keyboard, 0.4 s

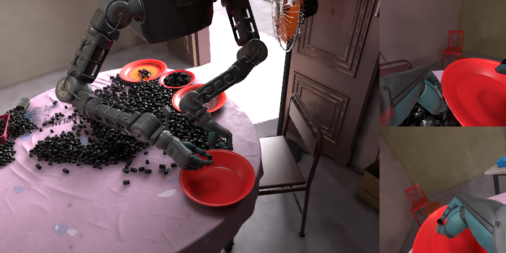R -4 694 707, 83 53 17, 20 0 -98, 3, tips 15 35 124, 16 60 125, 7 45 65, -10 42 58. L 43 789 809, -4 86 -51, -100 0 7, 11, tips 15 -28 124, 15 -65 125, 6 -43 74, -10 -40 66. Base. Camera 807, -6 62 78, 100 9 0

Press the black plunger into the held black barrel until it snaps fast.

R> x3 L> f1
